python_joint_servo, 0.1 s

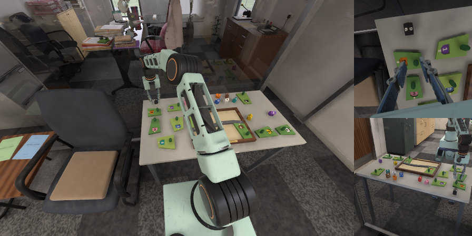R joints -9 60 20 56 -19 67 18, 655 201 823, 0 0 -100, 15 -99 0, 38. Torso joints 281. Base. Camera -4 126 1412, 63 -8 -77, -12 -99 0
arm.servo_j([-0.152, 1.041, 0.352, 0.978, -0.331, 1.173, 0.319])
arm.gripper.move(0.038)
torso.move(0.281)
base.move(0.000, 0.000, 0.000)

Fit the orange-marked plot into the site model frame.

arm.servo_j([-0.157, 1.068, 0.329, 0.919, -0.317, 1.192, 0.386])
